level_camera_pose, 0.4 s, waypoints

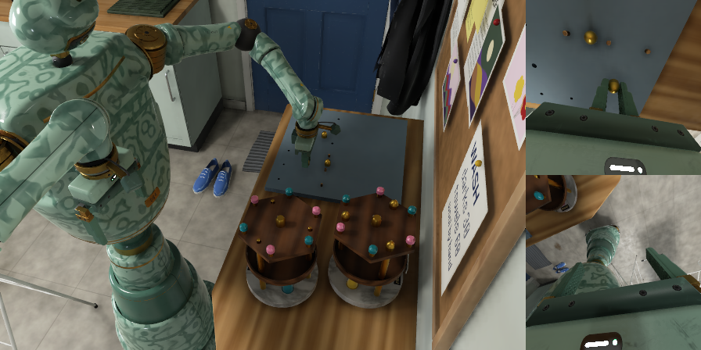R -292 597 503, 0 100 0, -41 0 -91, 110. L 91 948 992, 0 100 1, -30 1 -95, 19. Base. Camera 1016, -4 71 70, 100 5 0
R427649376500600500459500409110 L523737498500600501470501405019 B500500500

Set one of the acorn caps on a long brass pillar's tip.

L521715468500600500451500413000
